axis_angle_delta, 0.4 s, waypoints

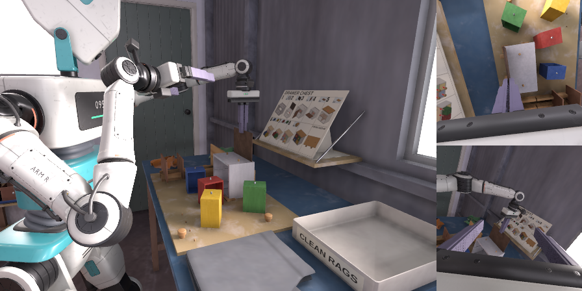R 400 79 460, 45 89 -7, 86 -42 28, 128. L 567 367 276, 0 0 -100, -91 -41 0, 3. Base. Camera 528 -695 448, -6 97 -22, 100 6 0

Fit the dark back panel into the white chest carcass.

left position: 0.0 0.0 -5.3; rotation: -0.62 0.64 0.45 0.2; gripper: 0.0
base: 0.0 0.0 0.0
